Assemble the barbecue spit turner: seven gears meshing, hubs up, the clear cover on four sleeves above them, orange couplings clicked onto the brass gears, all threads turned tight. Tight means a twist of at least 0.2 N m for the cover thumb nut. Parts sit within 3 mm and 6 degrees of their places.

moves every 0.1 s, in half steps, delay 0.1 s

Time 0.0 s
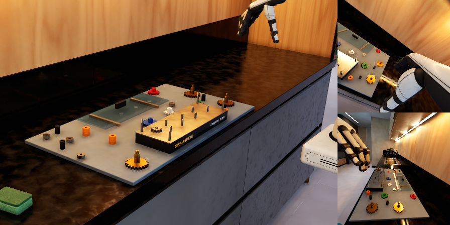C521 R597599754500600500421500562136t521485675i530648677m506649678r482650673l460647646e696546663

hold
B501503500
B503510501
B505520503
R497500497 B507530504
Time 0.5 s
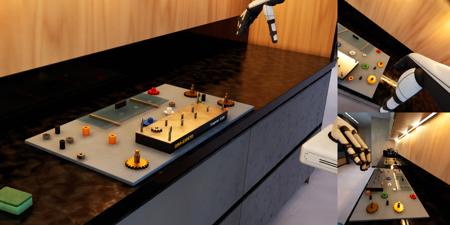C521 R593599752500600500421500561136t521485675i530648677m506649678r482650673l460647646e692546660

B510540505
B512548505
B513554506
B514560507
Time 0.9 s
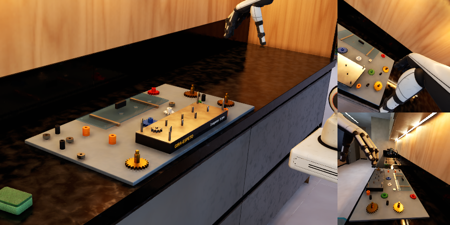C521 R576599737500600500420500560136t521485675i530648677m506649678r482650673l460647646e677546647

B515564508
B516565508
B516566508
B516565508
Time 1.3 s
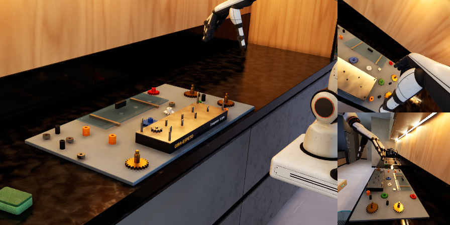C521 R551599716500600500419500558136t521485675i530648677m506649678r482650673l460647646e654546629

B515562507
B514557507
B512552506
B510544505
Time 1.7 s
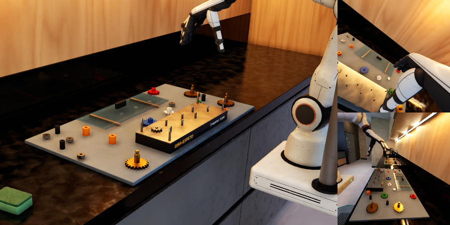C521 R530599697501600500417500556136t521484675i530648677m506649678r482650673l460647646e635546612

B509536504
B507526504
B504515502
B501506501
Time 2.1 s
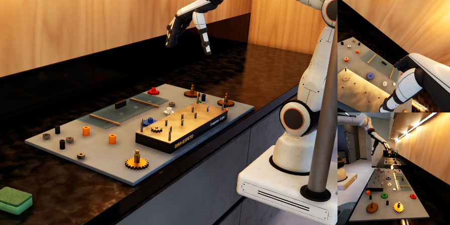C521 R520599687501600500417500556136t521484675i530648677m506649678r482650673l460647646e626546603

hold
hold
hold
hold
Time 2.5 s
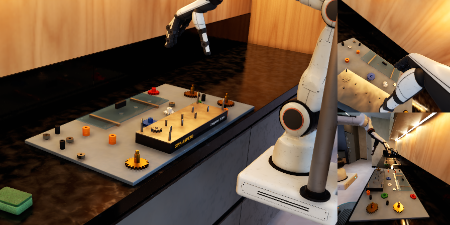C521 R521599687500600500417500556136t521484675i530648677m506649678r482650673l460647646e626546603

hold
Ri501500500m501500500r500485502l500497502
Ri503500500m502500500r501441491l502469509
Rm503500500r502416458l509424494
Ri503501500r503428424l511413455
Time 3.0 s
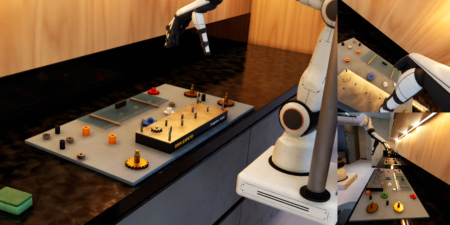C521 R521599687500600500417500556136t521485675i532648677m507649678r483609671l461628653e626546603

Rr501466433l506444432
Rr501493469l502483451
Rr501500496l501501481
Ri500499500r501501496l501501494
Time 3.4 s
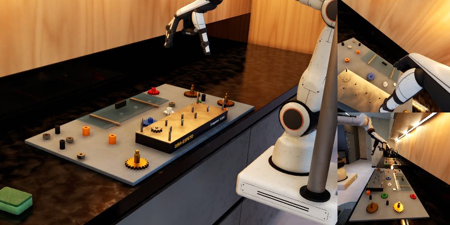C521 R521599687500600500417500556136t521484675i534648677m509649678r485556598l469554591e626546603

R496508501500502500500t500506502i500494501m500494500l501501494
R489524500500506500500t500511502i500489501m500488500
R477548500500512500500t500511501i500492499m500488500
R466570500500518500500t500511500i500496498m500488500
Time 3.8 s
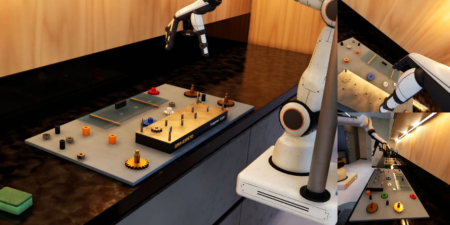C521 R519603687500600500419500558125t522492677i534637680m509641678r486557594l470555585e626546605

R455588500500522500500t500509499i500495498m500488500
R451600500500524500500t500511500i500490500m500488500
R448604499503526501500t500512500i500488500m500488500
R448602499503526501500t500512500i500487500m500488500
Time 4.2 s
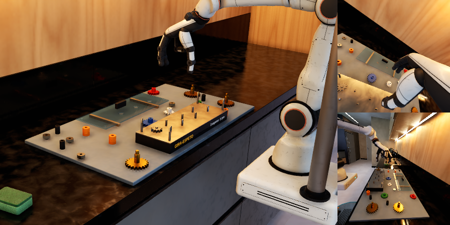C521 R509622688501600499430502571100t522505677i533628678m509626678r486557594l470555585e619545612

R448600499501524502500t500511500i500488500m500488500
R449602501501524502500t500510500i500488500m500488500
R451598500503524503500t500510500i500488500m500488500
R454590498503524503500t500510500i500488500m500488500
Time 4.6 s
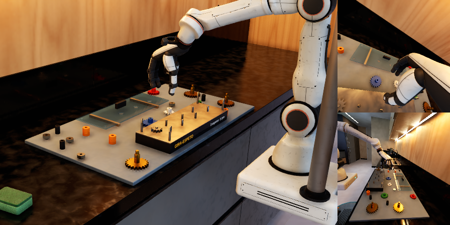C521 R498644687502600499444502583071t522519677i533612678m509611678r486557594l470555585e605545620

R465572499503520501500t500509500i500488500m500488500
R477550500501514502500t500509500i500488500m500488500
R486530501t500510500i500488500m500490500
Rt500510500i500495500m500495500
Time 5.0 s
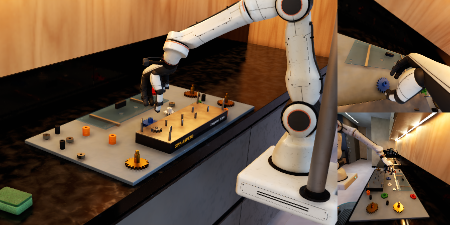C521 R490658687501600500455501589044t522530677i533597678m509595678r486557594l470555585e594547624

R502500499t500511500i500496500m500497500
Rt500510498i499494499m500493498r500500498l500501499
Rt500501500i500498500m500499500r500500501l500501500
Rt500503499i500498499m500498499r500500501
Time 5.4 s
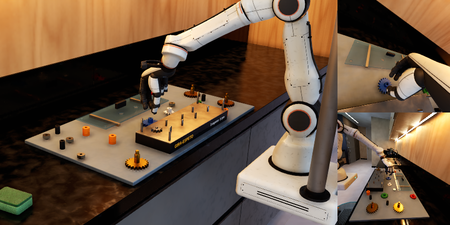C521 R490659687500600500455500589024t522543676i533589678m509588677r486557593l470556584e594547624

Rt501515496i500494498m500495498r500501498l500500498
R504496500t500501500i500501500m500501500r500501500l500499500
Rt500503499i500499500m500499500r500500499l501500499
Rt499491503i501505502m500505502r500499502l501500502
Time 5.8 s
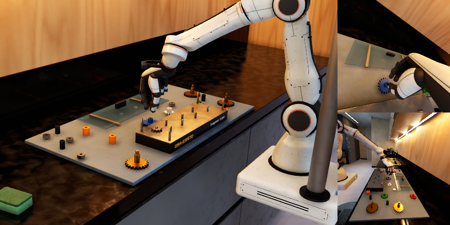C521 R490659687500600500455500589016t522549675i533587677m509587676r486558593l469555583e594547624

hold
Rr500500501l500500501
R503502501i500501500
R503512501
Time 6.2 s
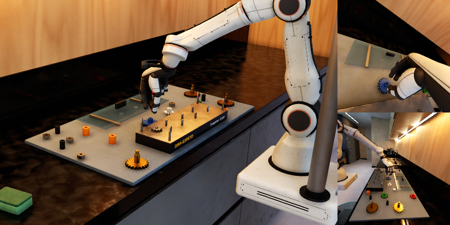C521 R490659687500600500455500589026t521543677i534590678m509590678r486557594l470556585e594547624

R503526501
R500536500
R500540500
R502536499
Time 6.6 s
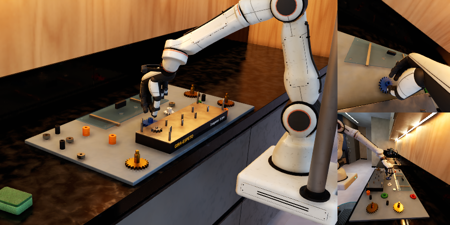C521 R490665688501600500455500589027t521542677i534591678m509590678r486557594l470556585e590548625

R503528501
R503514501
hold
hold
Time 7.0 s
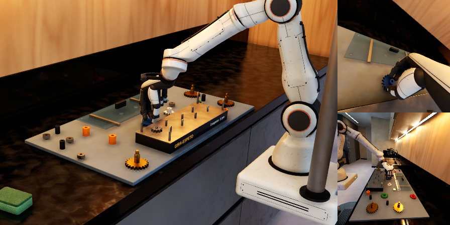C521 R490670688501600500455500589027t521542677i534590678m509590678r486557594l470556585e588548626

Rt500505500i500496500m500497500
Rt500506500i500495500m500495500
R502498499t500506500i500494500
Rt500505500i500494500m500495500
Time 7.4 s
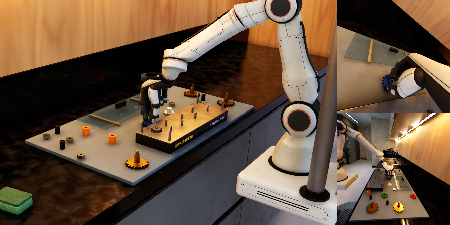C521 R490670688500600500455500589018t521547677i534586678m509587678r486557594l470556585e589548626

Rt500505500i500494500m500495500
Rt500501500i500494500m500495500
Ri499500499m500495500
Rt500505498i499497499m500499499
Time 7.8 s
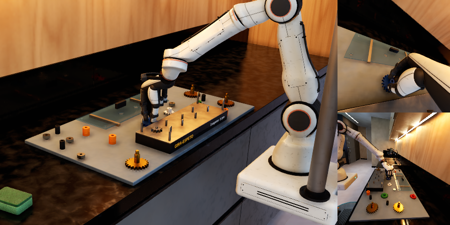C521 R490670688500600500455500589012t521549677i534582679m509582678r486557594l470556585e589548626

Rt501511497i499496498m500498498r500500497l501500498
Rt501514496i499494498r500500496l501501496
Rt501510497i499495498r500500496
Rm500496499r500500496l501501496
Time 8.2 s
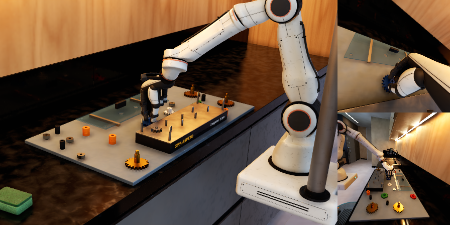C521 R490670688500600500455500589010t521551677i534582678m509582678r486557591l470556582e589548626

Rr500500496l501501497
Rr500500496l501501497
Rm500496498r500501496l500501497
R502494499
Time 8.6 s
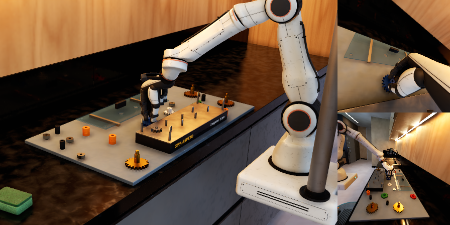C521 R490670688500600500455500589010t521551676i534582678m509582678r486557586l470557578e589548626

R502480499r500501496l500500497
R503460497r499501496l500501497
R508434488
R514420475500506500500
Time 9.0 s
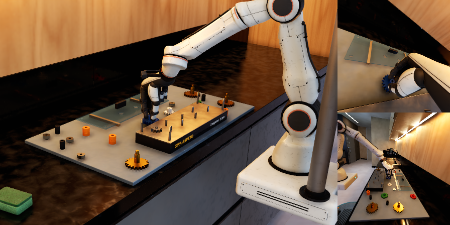C521 R490664687500600500455500589010t521550676i534582678m509582678r486558582l469558574e593547624

R521424455500522500500i499494499r500502498l500501498
R530440435499540498500t502511497
R541460413499554498500t502512497i499493498m500495498
R547474400499560498500r499502499
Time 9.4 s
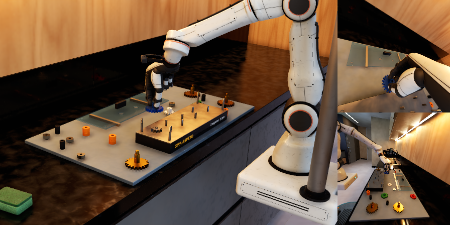C521 R495650676499600501475499597010t521551676i534582679m509582678r486560580l469560572e602545618

R552480392497562497500
R550486397496560495500
R541500413496550495500
R530516435496538495500
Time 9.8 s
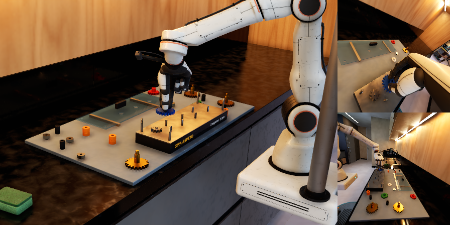C521 R505645654498600501519499598009t521551677i535581678m509582678r485561579l469560572e602545616

R517530466496520495500
R508534488
R504522499
hold
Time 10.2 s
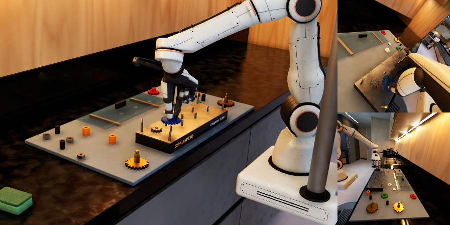C521 R508651647500600501532499595009t521551677i535581678m509582678r485561579l469560572e598546615

R503498501t502511497i498494498
Rt502508498i498495498m499496498
R503500501501502502500
R502506499501506504500
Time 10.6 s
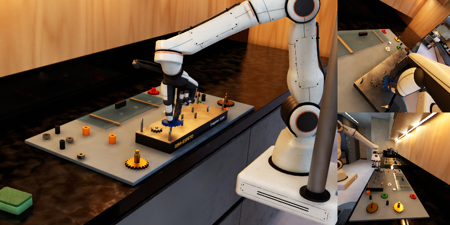C521 R509652647500600500532500595010t522550677i534582678m509582678r485561579l469560572e598546615

R504512499502508506500
R504518500502506506500
R503522501
R503526501
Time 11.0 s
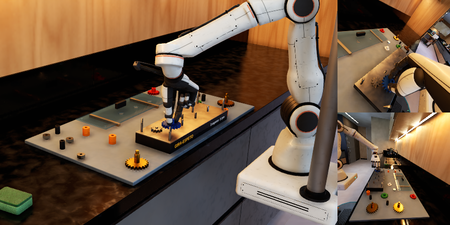C521 R509655647497600502536500593010t522550677i534582678m508581677r485561579l469560572e596546615

R503528501t501510497
R503516501t501511497i499494498
Rt501512496i499493498m500496498
R503498501
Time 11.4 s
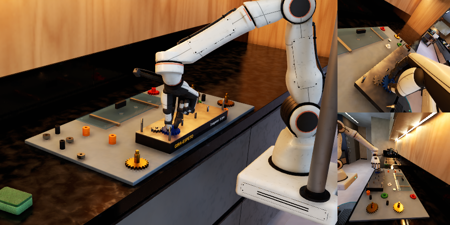C521 R508660647497600502536500593010t522550677i534582678m508581677r485561579l469560572e595546615

hold
Rt501508498i499495499m500497499
R503500501t500502500i500499500m500499500
R503502501t500499500i500501500m500501500
R503498501t500499500i500502500m500502500
R503490501t500498500i500502500m500502500
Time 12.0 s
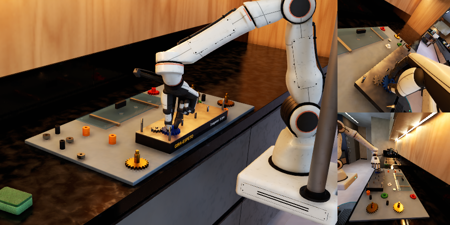C521 R509660647497600502536500593013t521549677i535583679m508582677r485561579l469560572e595546615

R501476502t500498500i500503500m500503500
R499460509t500494499i499506499m500506500r500499502l500499502
R498450533500496500500i499506499m500506500r500498506l500499504
R495454564499494498500t500496500r501495507l501497508
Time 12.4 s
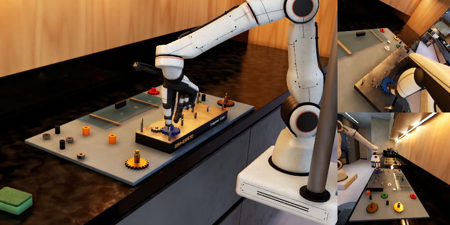C521 R508652650497600502535499594023t521544676i534589678m508588677r485560581l468559574e598546616

R488474597499490498500r500498508l501498505
R484498620500488500500m501501500l502496505
R486510630502486499500r500500506l501498504
R486510630503486501500r500500503
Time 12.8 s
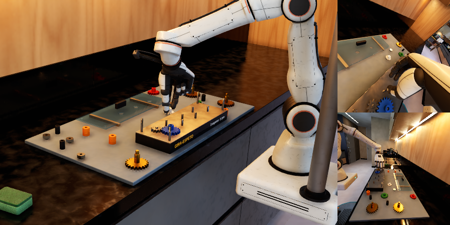C521 R505650673498600500527501596026t521542677i534590678m509590677r486557590l470555581e596546619

R485510632503488501500r500500503l501500502
R485508628504488500500r500500502l500501502
R485508628505488502500
R486510630505486502500
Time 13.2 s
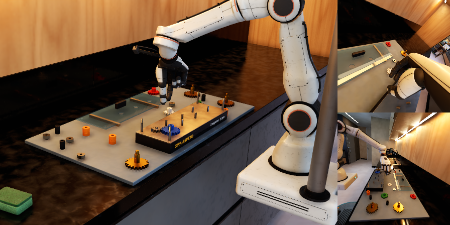C521 R501652701499600499517501599026t521542677i534590678m509590677r486557593l469555584e588549627

R486510630504486500500
R483510629504488500500
R484508626503488503500
R485508628503488503500
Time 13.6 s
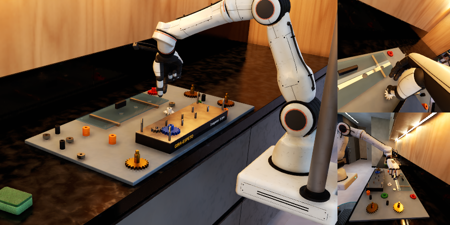C521 R498655729500600499507501600026t521542677i534590678m509590677r486557593l469556584e580554640

R486508630505488502500
R484510631504486500500
R485510628503486501500
R484510626503488503500
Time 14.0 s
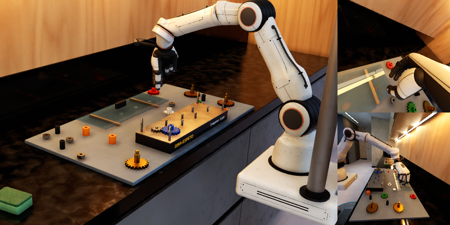C521 R494657757501600498497502600026t521542677i534590678m509590677r486557593l469556584e572565655

R486508613503490503500
R487506595505490502500
R491504570505492502500
R494504545
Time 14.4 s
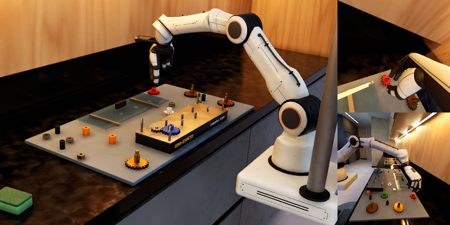C521 R492659779501600499489501599026t521543677i534590678m509590677r486557593l469556584e567579669

R496500519503498503500
hold
R499498498
hold
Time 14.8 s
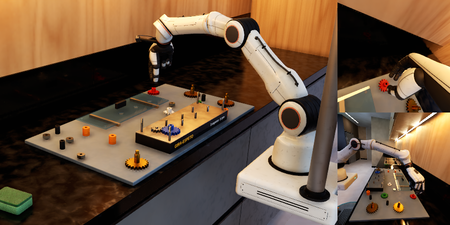C521 R491659781500600500489500599026t521543677i534590678m509590677r486557593l469556584e566580670

R499502498
R499512496
R497524497
R497534497
